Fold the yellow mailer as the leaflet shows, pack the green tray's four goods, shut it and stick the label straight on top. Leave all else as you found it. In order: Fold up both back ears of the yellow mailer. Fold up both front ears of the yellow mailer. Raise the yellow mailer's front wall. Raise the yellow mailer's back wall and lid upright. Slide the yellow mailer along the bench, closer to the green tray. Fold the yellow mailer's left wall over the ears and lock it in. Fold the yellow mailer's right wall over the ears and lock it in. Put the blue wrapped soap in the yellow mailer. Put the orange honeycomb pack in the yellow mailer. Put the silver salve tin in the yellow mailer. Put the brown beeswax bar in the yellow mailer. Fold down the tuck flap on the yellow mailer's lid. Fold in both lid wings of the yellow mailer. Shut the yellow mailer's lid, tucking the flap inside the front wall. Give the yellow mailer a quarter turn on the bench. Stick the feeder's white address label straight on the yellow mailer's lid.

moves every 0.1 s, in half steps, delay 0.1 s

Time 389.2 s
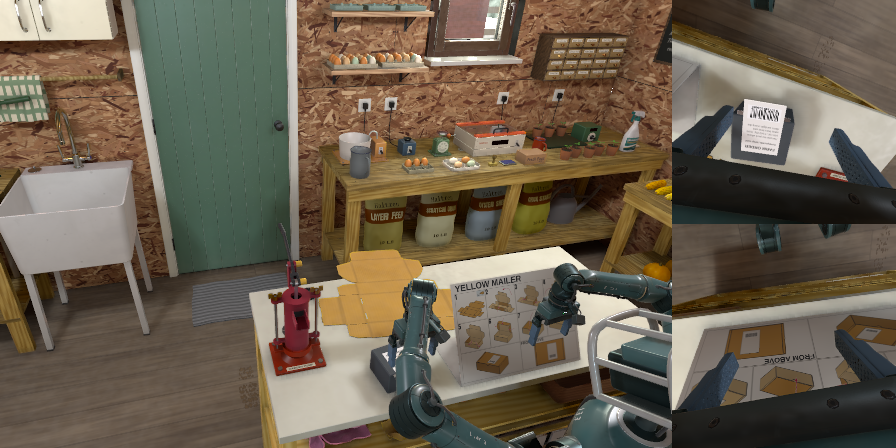C530 R662739504501600500407501464110e735697500 L556731474500600500407501464110e543690401

hold
R500498500 L500496500
R500490500e500490500 L500488500e500488500
R500478500e500476500 L500478500e500476500
R500466500e500466500 L500468500e500466500
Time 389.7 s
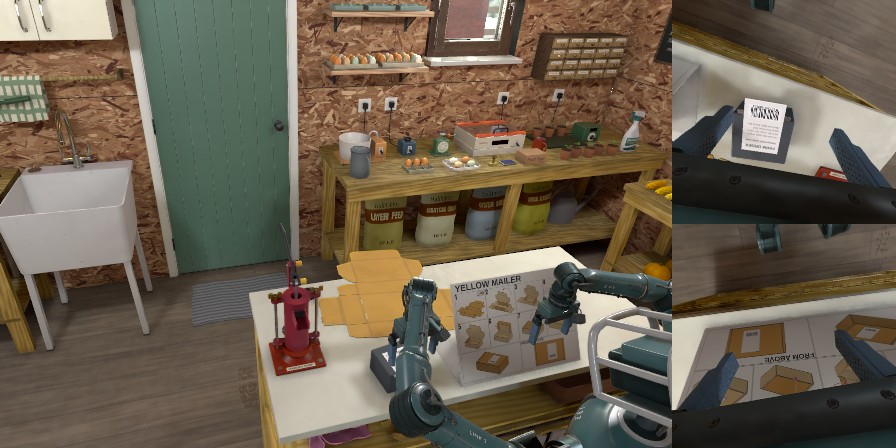C530 R662737504501600500407501464110e735696500 L556729474501600500407501464110e543689401

R500458500e500460500 L500460500e500462500
R500450500e499454498 L500450500e502456501
R500450500e499456498 L500450500e502456501
R500458500e500460500 L500456500e500460500
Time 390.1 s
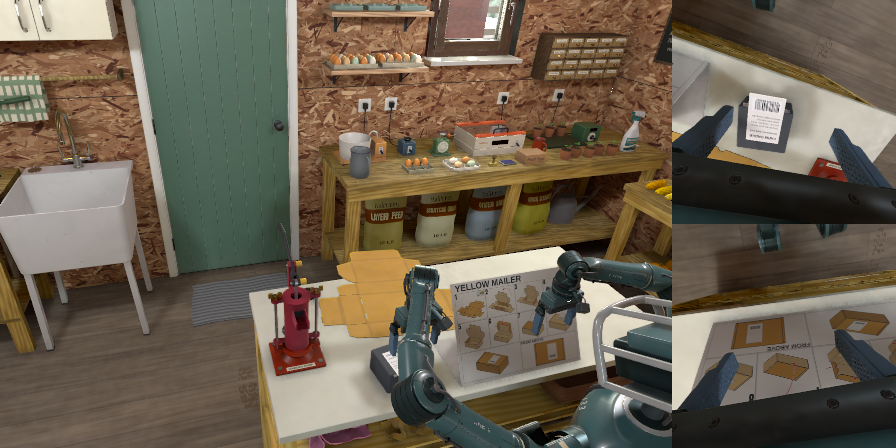C530 R662728504501600500407501464110e735688500 L556719474500600500407501464110e543681402

R500460500e500460500 L500460500e500460500
R500460500e500460500 L500460500e500460500
R500460500e500462500 L500462500e500460500
R500462500e501462502 L500462500e498460501
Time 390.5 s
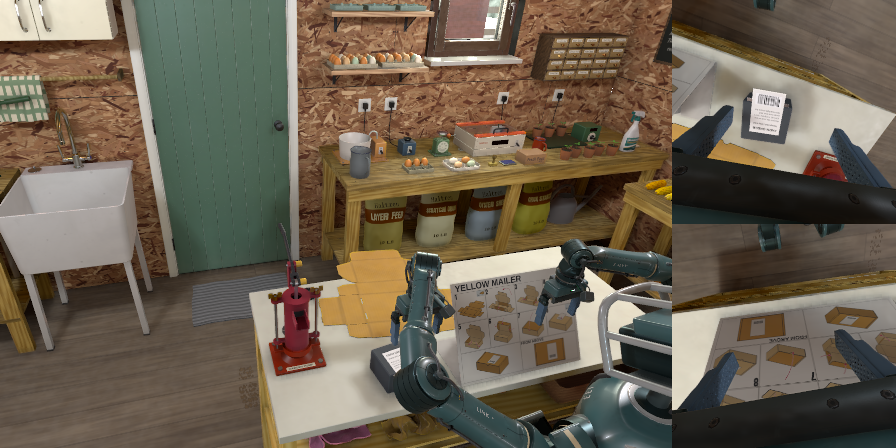C530 R662719504501600500407501464110e735679500 L556710474500600500407501464110e543672402

R500462500e501460502 L500460500e498460501
R500458500e500456500 L500458500e500458500
R500456500e499456498 L500456500e502456499
R500460500e500460500 L500460500e500460500
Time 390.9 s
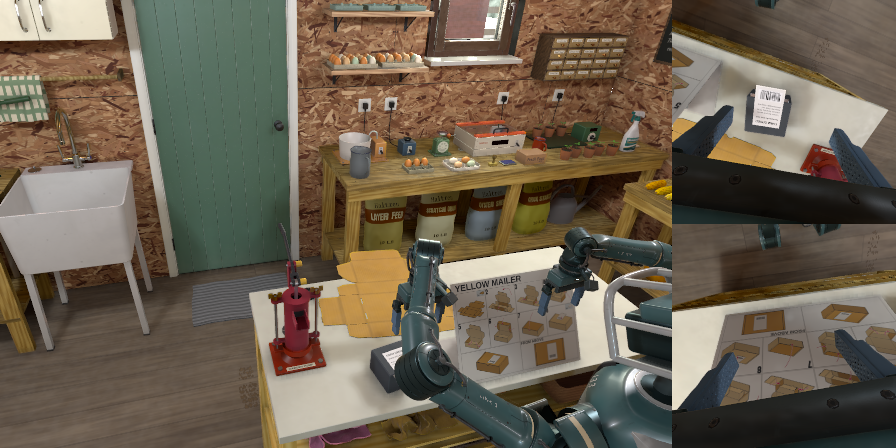C530 R662710504501600500407501464110e735670500 L556702474500600500407501464110e543663402

R500460500e500460500 L500460500e500460500
R500460500e500460500 L500460500e500460500
R500458500e500460500 L500460500e500460500
R500462500e500460500 L500462500e500460500
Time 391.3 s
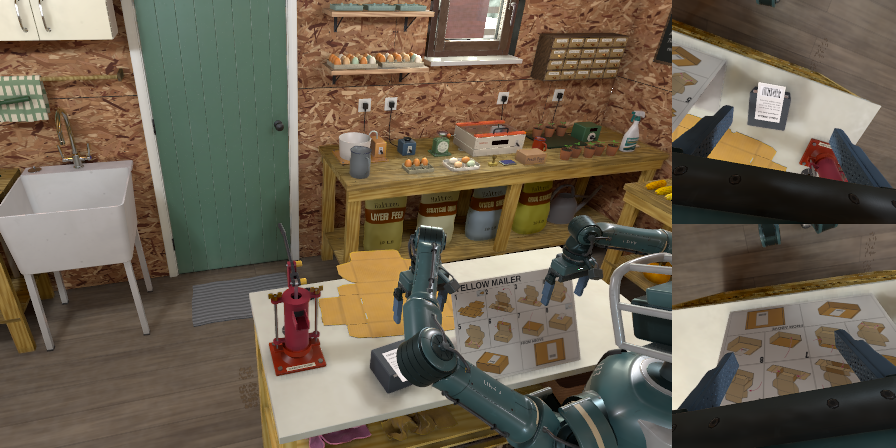C530 R662701504501600500407501464110e735661500 L556693474500600500407501464110e543654402

R500462500e500460500 L500462500e500460500
R500460500e500460500 L500460500e500460500
R500460500e500460500 L500460500e500460500
R500464500e501462502 L500464500e498460501
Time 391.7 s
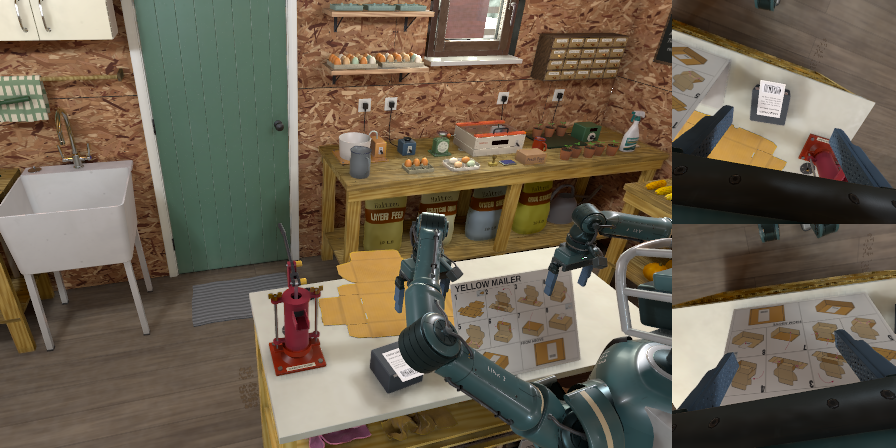C530 R662693504501600500407501464110e735653500 L556684474500600500407501464110e543646402

R500472500e502462501 L500470500e498462499
R500482500e502474501 L500482500e498474499
R500492500 L500492500
R500498500
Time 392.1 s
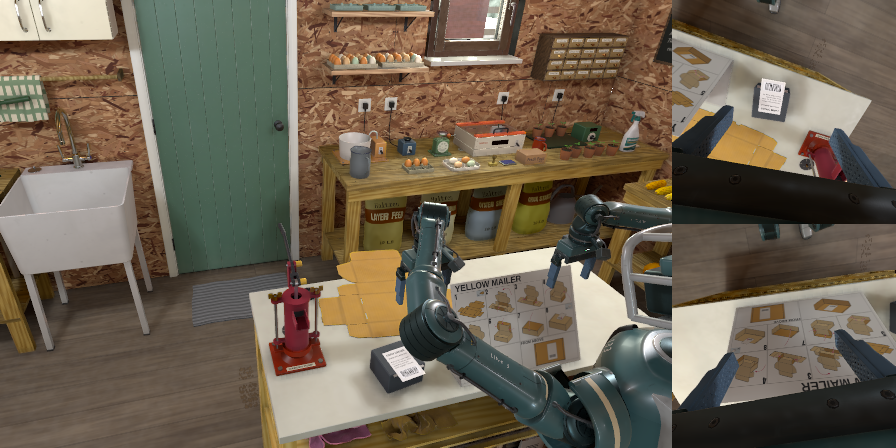C530 R662687504501600500407501464110e735645500 L556679474500600500407501464110e543638401

hold
hold
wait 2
B501501502
B502504504
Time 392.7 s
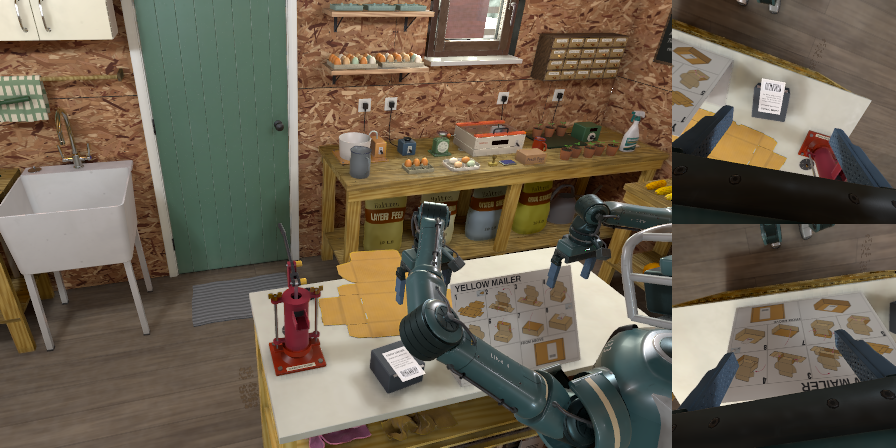C530 R662687504501600500407501464110e735645500 L556679474501600500407501464110e543638401

B504507507
B505510511
B507513515
B508516517
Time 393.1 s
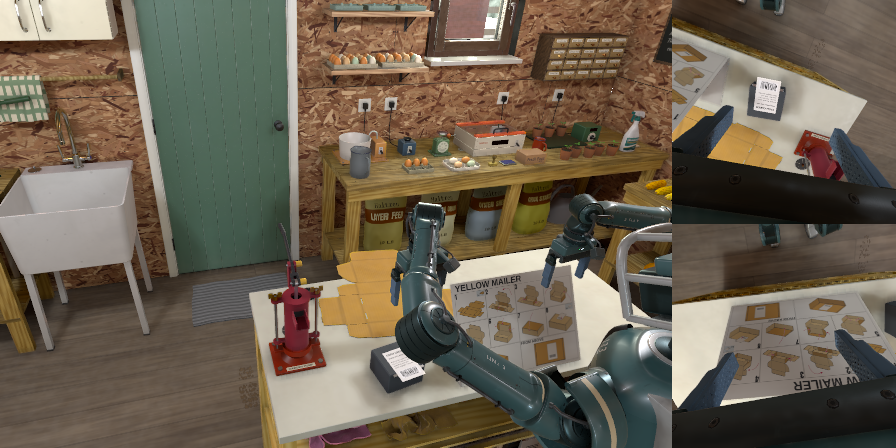C530 R657687505501600500407501462110e730645502 L552679472500600500408500462110e540638399

B510519519
B511522522
B512524526
B513526529
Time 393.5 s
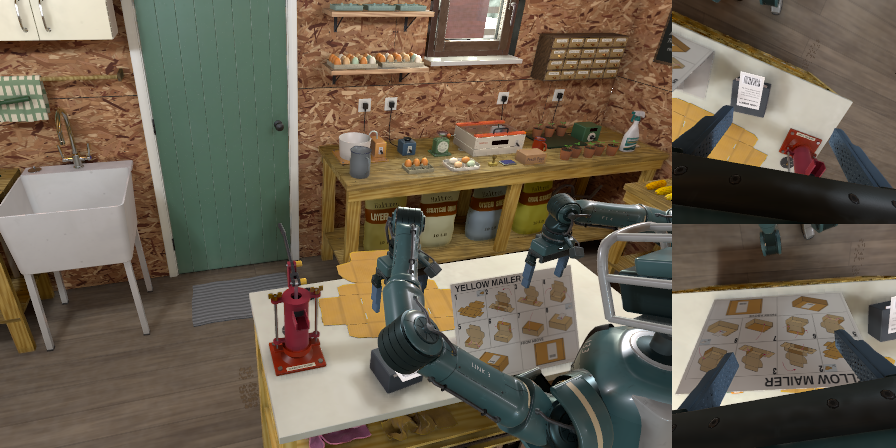C530 R642687505501600500410501457110e715645506 L539679466500600500410500457110e531638393

B514528530
B515531532
B516533535
B517535537
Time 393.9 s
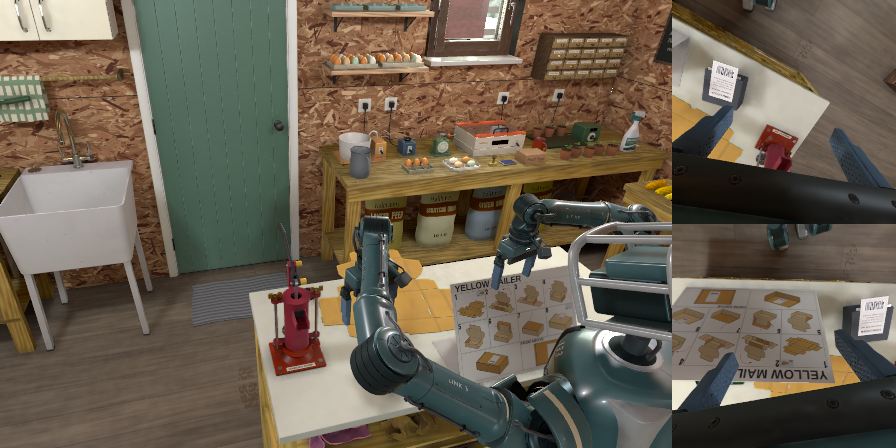C530 R620687503501600500414501449110e692645511 L520679456500600500414501449110e519638382

B518536538
B518537540
B519538542
B519539542
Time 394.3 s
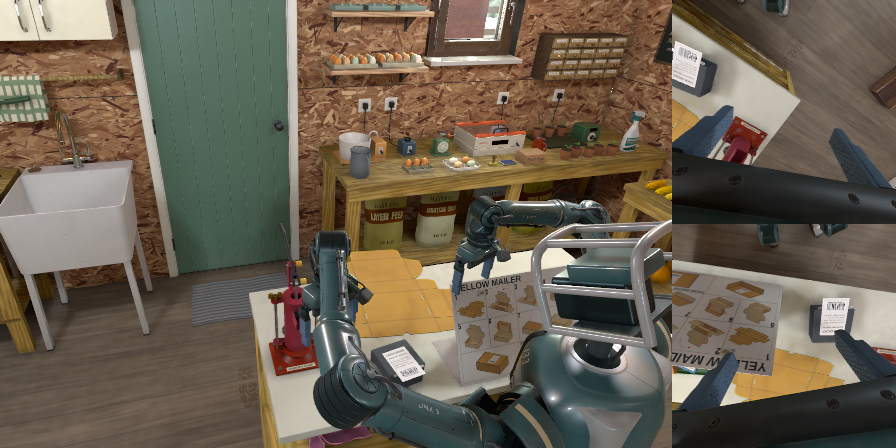C530 R591687498501600500420501439110e662645514 L498679440500600500421501439110e505638366

B520541543
B520542543
B520541543
B520541544
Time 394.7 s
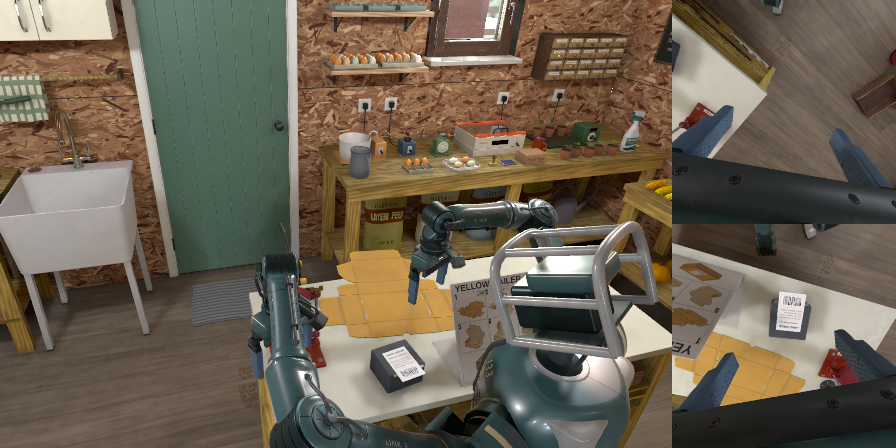C530 R560687489501600500429501430110e629645514 L475679419500600501429501430110e492638347

B520541544
B520541543
B519540542
B519539542
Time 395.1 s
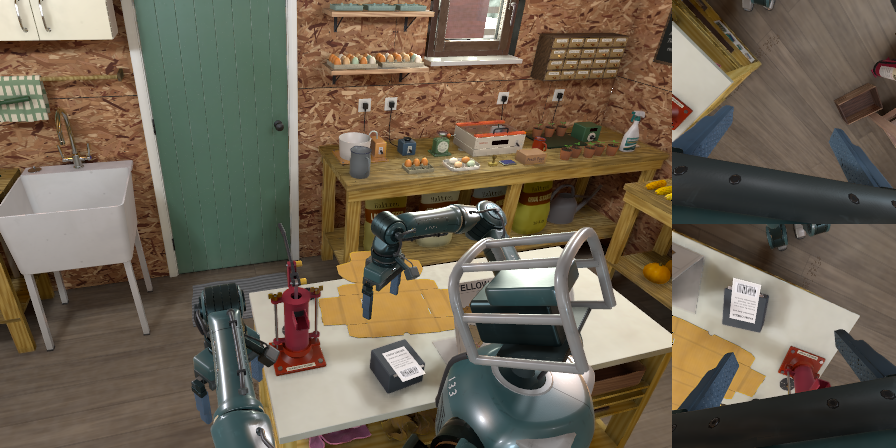C530 R529687475501600501439501421110e595645509 L454679395500600501439501421110e481638326

B519538541
B518536539
B517535538
B517534536
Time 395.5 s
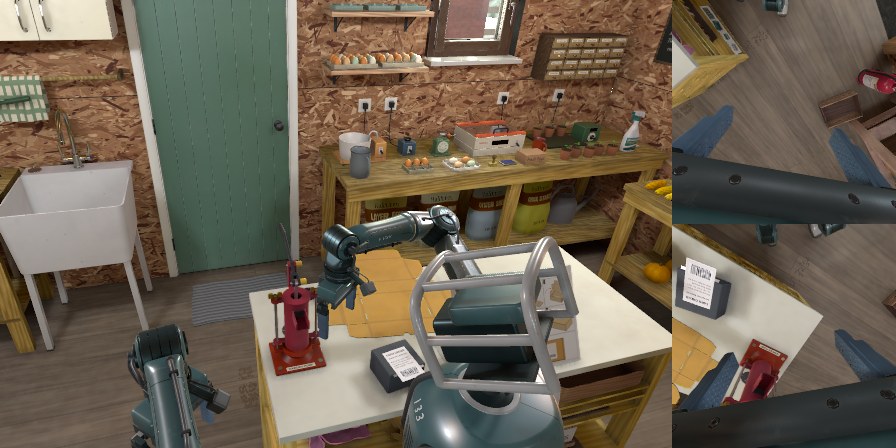C530 R503687459501600501449501414110e564645501 L438679370500600501449501414110e473638305

B516533534
B515530532
B514528530
B513525527
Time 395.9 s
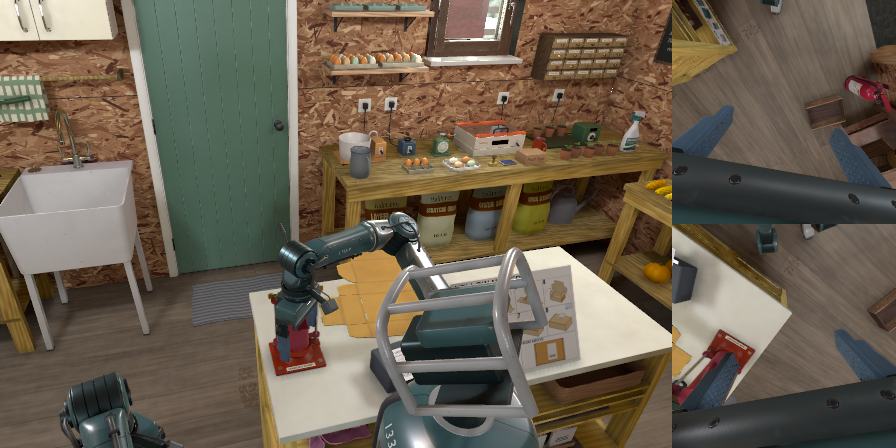C530 R482687443501600501458501409110e538645490 L427679348500600501458501409110e468638286

B512523525
B510521522
B509518519
B508515516
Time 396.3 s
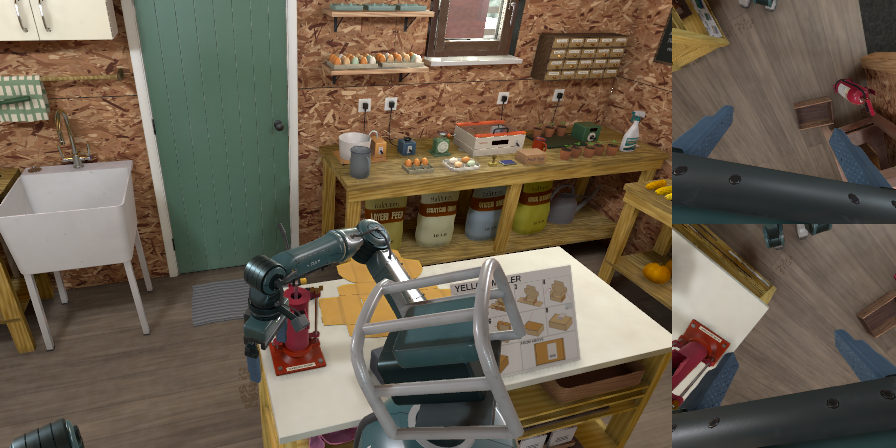C530 R468687430501600501465501406110e520645481 L420679331500600501465501406110e466638273

B507512514
B505509510
B503506507
B501503503
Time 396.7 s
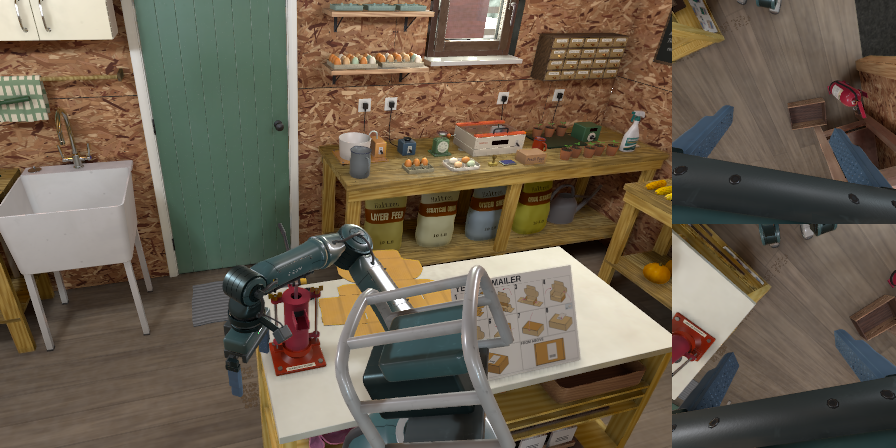C530 R461687422501600501469501405110e511645476 L417679321500600501469501405110e465638265

B501502500
B503503495
B507505490
B511508484
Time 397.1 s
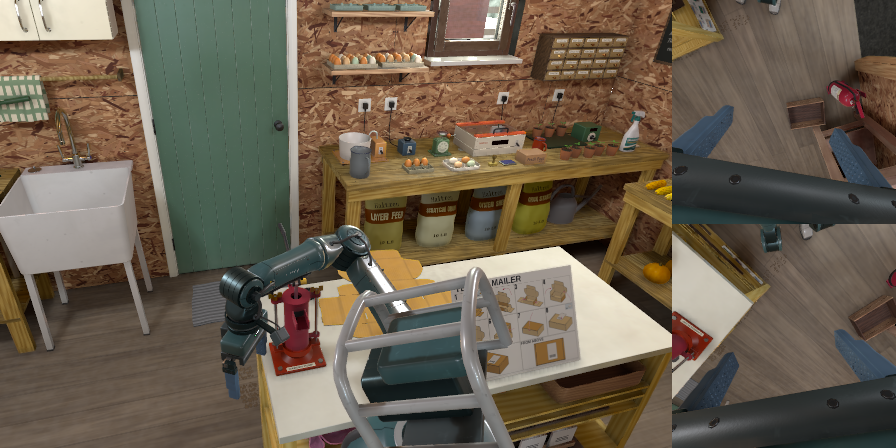C530 R460687421500600501469501405110e510645475 L417679320500600501469501405110e464638264

B514511479
B518514474
B521516469
B524518464
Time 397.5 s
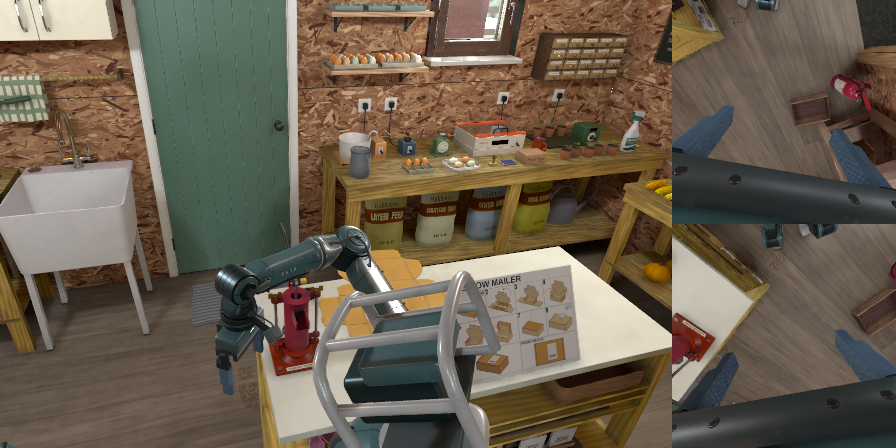C530 R457687424500600501463501407110e510645475 L408679326500600501463501407110e452638267

B527521459
B531523454
B534524451
B537526446
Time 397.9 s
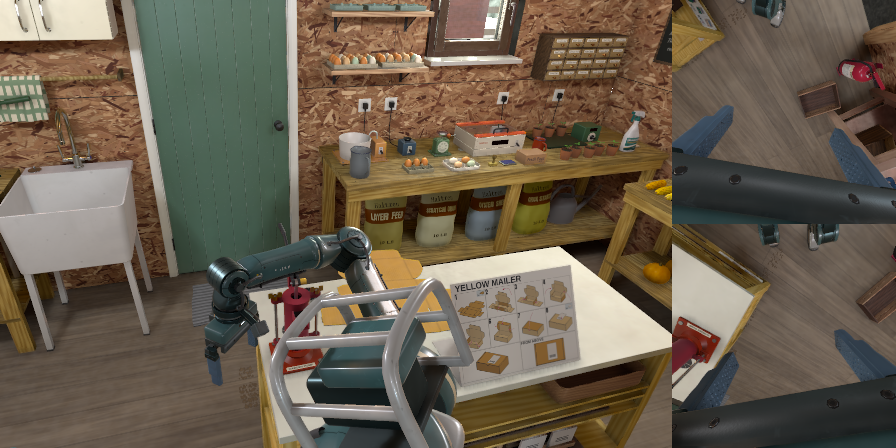C530 R452687429500600501452501412110e511645473 L391679338500600501453501412110e428638274

B539529442
B541530439
B544531436
B546532432
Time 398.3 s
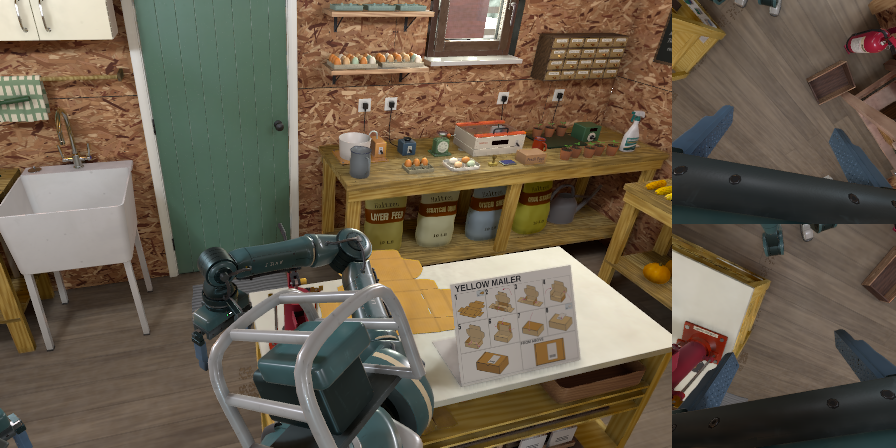C530 R446687438501600501438501421110e511645472 L370679358500600501438501421110e396638289

B548534430
B549535428
B551536426
B552536425
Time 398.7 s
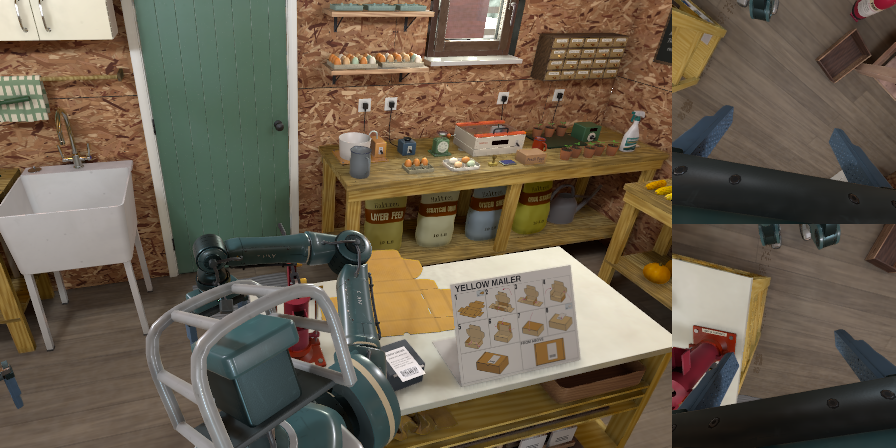C530 R440687450501600500423501436110e511645469 L350679387500600500424501436110e361638314

B552536425
B553536423
B553537422
B553537423
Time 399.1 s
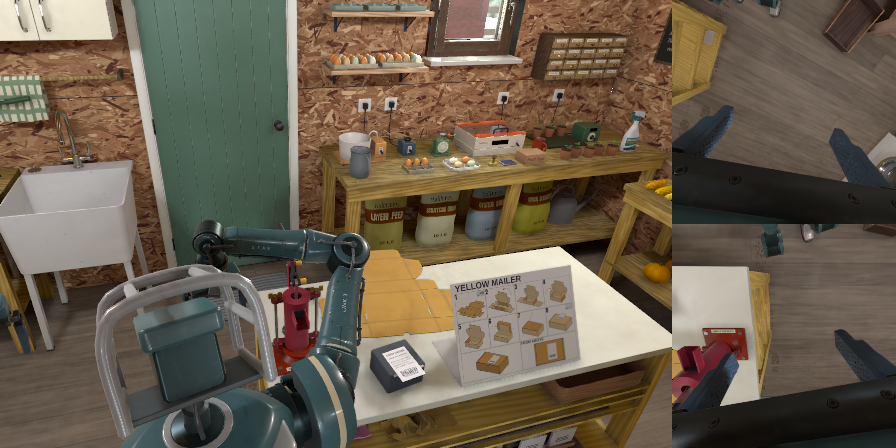C530 R437687464501600500411501455110e510645467 L335679423500600500411501454110e329638350

B552537424
B552536425
B551535425
B550535426
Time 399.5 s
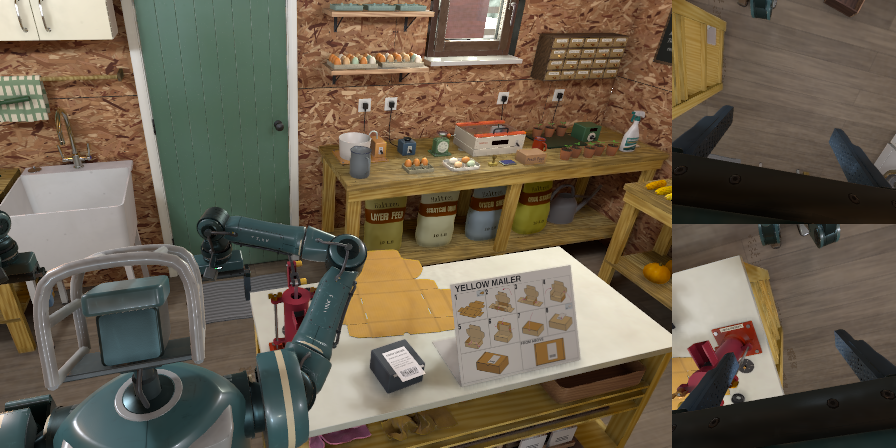C530 R437687479501600500403501476110e509645465 L328679462501600500403501476110e306638392

B548534429
B547533432
B546532434
B543531437
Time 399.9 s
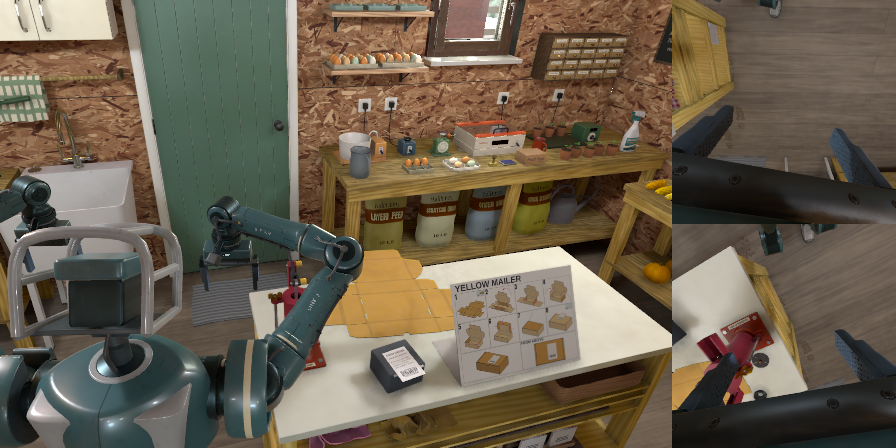C530 R440687492501600500400501497110e508645463 L330679499501600500400501497110e294638435

B541530440
B538527444
B535525448
B532523452
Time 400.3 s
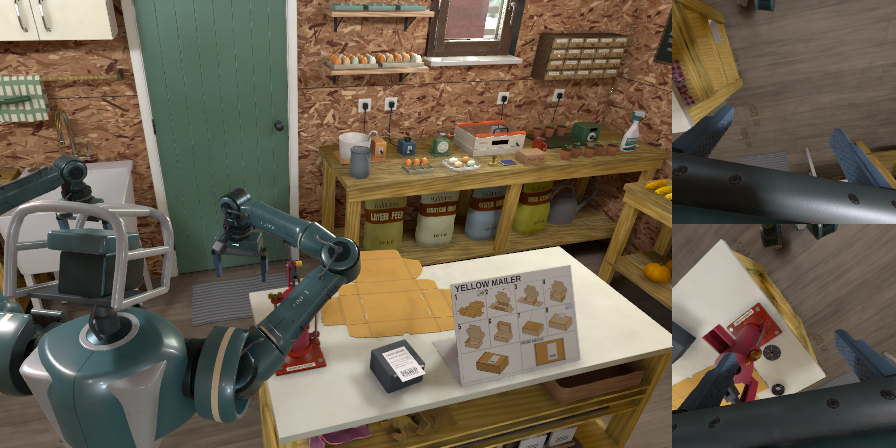C530 R445687503501600500401501515110e506645462 L338679530501600500401501515110e291638473

B529522457
B525520462
B522517466
B519514471
